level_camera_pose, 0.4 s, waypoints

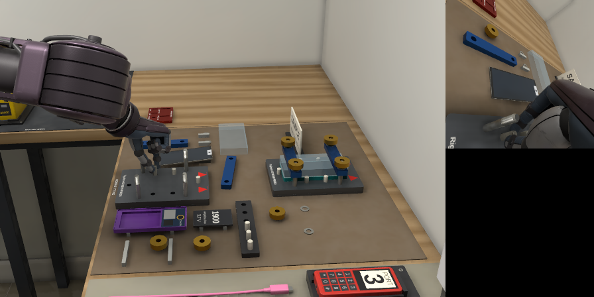R -140 501 862, 17 98 -8, 60 -4 80, 0, tips 12 30 104, 14 46 106, 6 38 53, -9 35 47, -18 35 43. Base. Camera 537, -1 48 88, 100 2 0
R465625465517598492560496580000t500500500i500500500m500500500r500500500l500500500 B500500500

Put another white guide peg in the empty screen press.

R465626465t502508498i502491497
